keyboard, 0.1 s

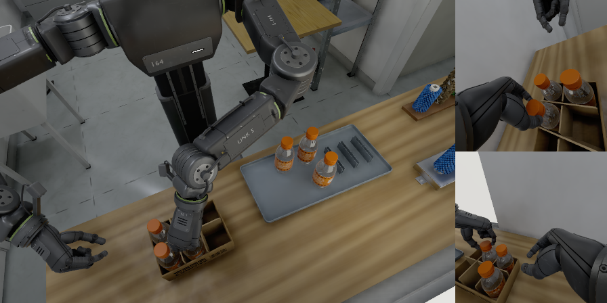R -311 532 131, 59 77 25, 40 0 -92, 6, tips 13 26 104, 13 52 105, 5 37 62, -8 34 56, -18 33 50. L -145 584 161, -1 100 1, 36 -1 93, 16, tips 12 -19 105, 13 -59 105, 5 -38 55, -9 -35 49, -18 -34 44. Base. Camera 1610, -7 83 55, 100 9 0

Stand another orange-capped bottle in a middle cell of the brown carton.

L> z2 thumb 0 1 0
